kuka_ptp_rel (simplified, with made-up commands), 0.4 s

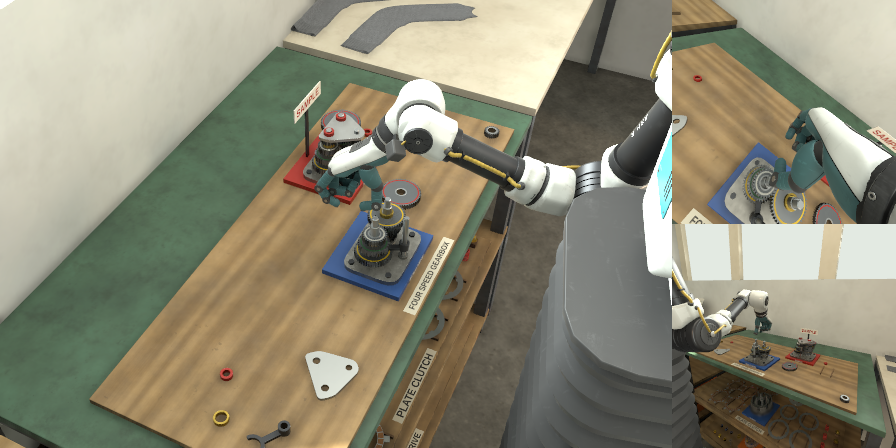R joints 7 9 108 16 -79 9, 471 -238 149, -3 20 -98, 100 -3 -4, 19, tips 17 23 107, 17 71 108, 6 43 74, -10 40 66, -21 39 60. Torso joints 440. Camera 292 715 1074, 15 -69 -70, -98 -21 1

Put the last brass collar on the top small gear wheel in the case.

PTP_REL {A1 10.96, A2 -9.96, A3 -21.75, A4 -3.10, A5 9.43, A6 -12.61}
GRIP(19.5)
